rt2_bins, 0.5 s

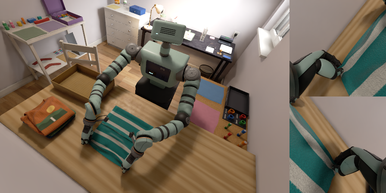R 699 -120 13, 2 1 -100, 99 14 3, 1, tips 14 35 102, 19 48 104, 3 49 104. L 704 137 13, 3 0 -100, -99 14 -3, 0, tips 15 -36 102, 19 -50 104, 4 -48 104. Base. Camera 875 227 794, -62 -23 -75, -48 87 12

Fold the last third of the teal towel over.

0 115 128 150 128 121 128 255 128 128 128 128 128 128 128 128 128 118 126 150 127 122 128 255 128 126 128 128 129 128 128 129 128 128 128 128
